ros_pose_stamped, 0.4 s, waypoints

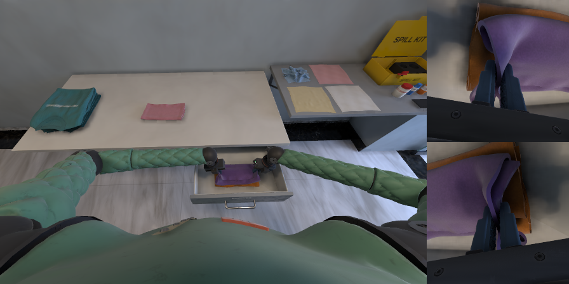R 499 -255 709, 1 28 -96, -2 -96 -28, 7. L 494 -35 709, 0 -28 -96, 0 -96 28, 8. Base. Head 0 56. Camera 132 -3 1581, 55 0 -83, 0 -100 0
right_pose: {position: {x: 0.4992, y: -0.2553, z: 0.7094}, orientation: {x: -0.990, y: 0.012, z: -0.002, w: 0.144}}
right_gripper: {position: 0.0072}
left_pose: {position: {x: 0.4939, y: -0.0352, z: 0.7095}, orientation: {x: 0.990, y: 0.002, z: -0.002, w: 0.140}}
left_gripper: {position: 0.0084}
base: {forward: 0.0000, left: 0.0000, turn_left: 0.000}
head: {pan: -0.001, tilt: 0.978}

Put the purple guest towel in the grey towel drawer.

right_pose: {position: {x: 0.4992, y: -0.2557, z: 0.6977}, orientation: {x: -0.990, y: 0.014, z: -0.001, w: 0.142}}
right_gripper: {position: 0.0040}
left_pose: {position: {x: 0.4941, y: -0.0350, z: 0.6979}, orientation: {x: 0.990, y: 0.001, z: -0.002, w: 0.138}}
left_gripper: {position: 0.0049}
head: {pan: 0.000, tilt: 0.978}
